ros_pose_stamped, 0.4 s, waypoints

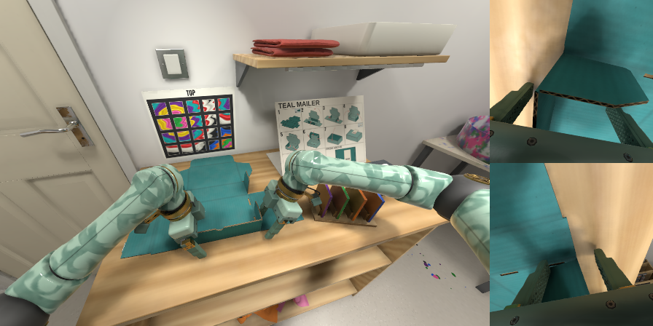R 471 -153 25, 1 40 -91, -100 2 0, 65. L 493 32 15, 2 -25 -97, 100 -3 2, 105. Base. Head -15 36. Camera 214 -23 446, 78 -21 -59, -26 -97 0
right_pose: {position: {x: 0.4714, y: -0.1527, z: 0.0245}, orientation: {x: -0.684, y: 0.700, z: 0.146, w: 0.146}}
right_gripper: {position: 0.0645}
left_pose: {position: {x: 0.4933, y: 0.0317, z: 0.0154}, orientation: {x: 0.712, y: 0.691, z: -0.081, w: 0.095}}
left_gripper: {position: 0.1051}
base: {forward: 0.0000, left: 0.0000, turn_left: 0.000}
head: {pan: -0.260, tilt: 0.629}

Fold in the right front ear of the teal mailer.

right_pose: {position: {x: 0.4684, y: -0.1159, z: 0.0235}, orientation: {x: -0.682, y: 0.699, z: 0.152, w: 0.152}}
right_gripper: {position: 0.0296}
left_pose: {position: {x: 0.4933, y: 0.0324, z: 0.0080}, orientation: {x: 0.710, y: 0.693, z: -0.089, w: 0.087}}
left_gripper: {position: 0.1052}
